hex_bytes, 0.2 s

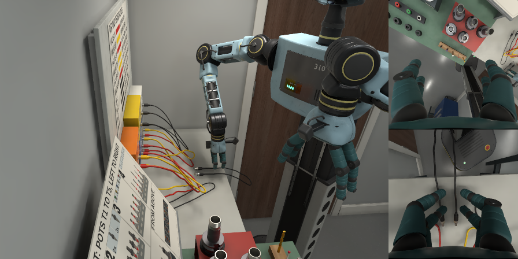R 151 784 1075, 11 99 1, 9 0 -100, 25, tips 19 -21 131, 19 21 131, -19 21 131, -19 -20 131. L 257 341 459, 0 100 0, -60 0 80, 112, tips 19 66 131, 19 -66 131, -19 -66 131, -19 66 131. Base. Camera 1646, 3 49 87, 100 -5 0

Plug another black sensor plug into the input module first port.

63383580381276E800C66800800800800800800800800800800800800800800800800800800000800800800800800800800800800800800800800800800
